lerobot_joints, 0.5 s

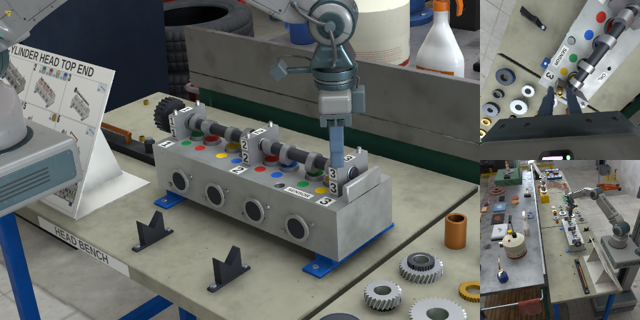R joints 64 53 7 67 -7 61 -5, 378 -561 188, 0 1 -100, 78 62 0, 23. Torso joints 602. Base. Camera -470 -1262 712, 61 67 -43, 71 -70 -9
{"j1.pos": 64.4, "j2.pos": 52.7, "j3.pos": 7.4, "j4.pos": 67.4, "j5.pos": -6.7, "j6.pos": 60.7, "j7.pos": -5.1, "grip.pos": 21, "t1.pos": 601.6, "forward.pos": 0.0, "left.pos": 0.0, "turn_left.pos": 0.0}

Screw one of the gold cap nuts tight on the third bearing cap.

{"j1.pos": 71.8, "j2.pos": 54.2, "j3.pos": 21.9, "j4.pos": 67.7, "j5.pos": -20.4, "j6.pos": 61.9, "j7.pos": -62.1, "grip.pos": 21, "t1.pos": 601.8, "forward.pos": 0.0, "left.pos": 0.0, "turn_left.pos": 0.0}
